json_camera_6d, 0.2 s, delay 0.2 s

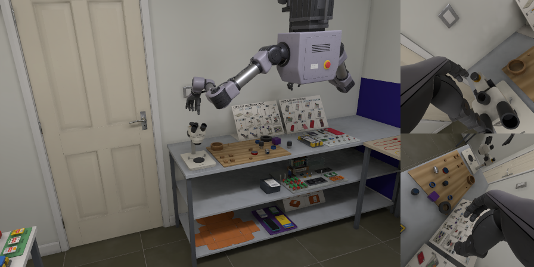R 711 -349 2201, 12 72 69, -91 36 -22, 53, tips 15 13 124, 24 81 125, 5 81 125, -11 40 66, -27 38 59. L -25 -146 1908, 2 95 31, 29 29 -91, 94, tips 15 7 125, 26 -103 125, 5 -101 125, -16 -100 121, -39 -97 106. Base. Camera 1639, -5 -94 -33
{"right": {"position": [0.711, -0.349, 2.201], "rotation": [0.406, 0.598, -0.691, -0.907, 0.359, -0.222], "gripper": 0.053, "thumb": [0.015, 0.013, 0.124], "index": [0.024, 0.081, 0.125], "middle": [0.005, 0.081, 0.125], "ring": [-0.011, 0.040, 0.066], "little": [-0.027, 0.038, 0.059]}, "left": {"position": [-0.025, -0.146, 1.908], "rotation": [0.957, -0.106, 0.269, 0.289, 0.290, -0.913], "gripper": 0.094, "thumb": [0.015, 0.007, 0.125], "index": [0.026, -0.103, 0.125], "middle": [0.005, -0.101, 0.125], "ring": [-0.016, -0.100, 0.121], "little": [-0.039, -0.097, 0.106]}, "base": [0.000, 0.000, 0.000]}

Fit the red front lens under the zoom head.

{"right": {"position": [0.711, -0.349, 2.201], "rotation": [0.406, 0.598, -0.691, -0.907, 0.359, -0.222], "gripper": 0.053, "thumb": [0.015, 0.012, 0.124], "index": [0.024, 0.081, 0.125], "middle": [0.005, 0.082, 0.125], "ring": [-0.011, 0.040, 0.066], "little": [-0.027, 0.038, 0.059]}, "left": {"position": [-0.025, -0.146, 1.909], "rotation": [0.957, -0.106, 0.269, 0.288, 0.290, -0.912], "gripper": 0.093, "thumb": [0.015, 0.007, 0.125], "index": [0.026, -0.100, 0.125], "middle": [0.005, -0.101, 0.126], "ring": [-0.016, -0.100, 0.121], "little": [-0.039, -0.098, 0.106]}, "base": [-0.022, 0.011, -0.079]}
